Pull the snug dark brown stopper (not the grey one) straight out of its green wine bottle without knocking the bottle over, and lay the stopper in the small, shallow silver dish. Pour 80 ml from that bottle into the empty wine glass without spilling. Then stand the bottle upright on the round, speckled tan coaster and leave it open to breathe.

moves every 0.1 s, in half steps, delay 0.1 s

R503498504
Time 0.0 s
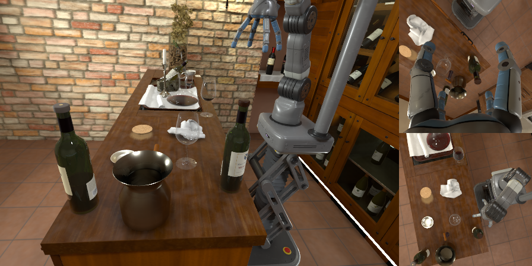C527 R547514425499600500508500400126t500427623i572500623m500572623r428500623e592493462

Ri502500499r498500499
Ri509500496r491500496
Ri512500494r488500494
Ri520500487r480500487
hold
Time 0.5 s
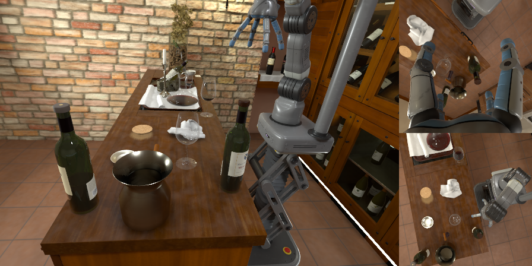C527 R548514425500600500508500400126t500427623i582500619m500572623r418500619e592493462

Ri511500492r489500492
hold
Ri502500498r498500498
Rt500501500m500499500
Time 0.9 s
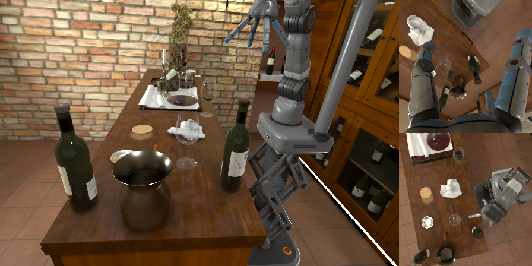C527 R548514425500600500508500400126t500427623i596500609m500572623r404500609e592493462

R502498502498504502500t500512500m500488500
R502496500495512505500i502500498r498500498
R506496497489526506500t500510499m500490499
R508496497483540509500t500507499m500490499
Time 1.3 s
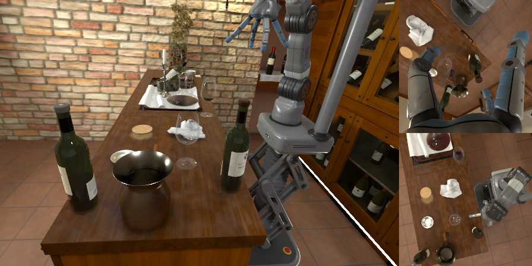C527 R548514424497600498501498400110t500438623i593500611m500561624r407500611e593492463

R509494495477550511500t500506500m500489500
R511492494475554510500t500506500m500488500
R513492494473556508500t500506500m500488500
R513492494472558504500t500507500m500495500
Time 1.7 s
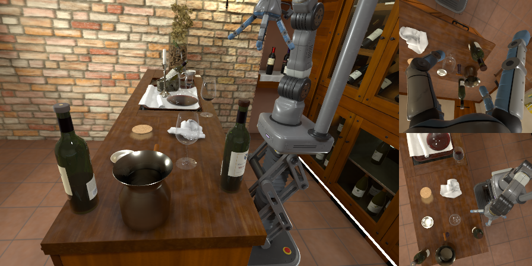C527 R549513422487598484465481408089t500446623i593500611m500549623r407500611e601489470

R514492496470558502500t500507500m500495500
R512492496470556500500t500508500
R514492496469556498500t500501500m500493499
R514492496467554495500t500515498i501500499m500473493r499500499
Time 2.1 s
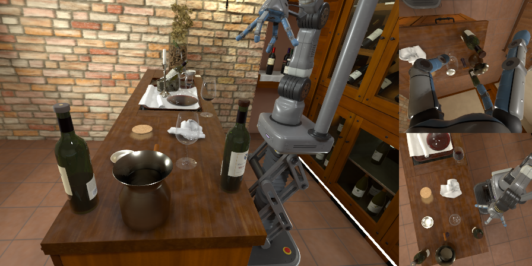C527 R551511420476593471432462437074t500455623i593500611m500543623r407500611e610488477

R512492496465554493500t500507499i502500498m500491499r498500498
R511494494465552493500t500501500i503500497m500507501r497500497
R511494494464552491500t500495501
R509496495464552487500r497500497
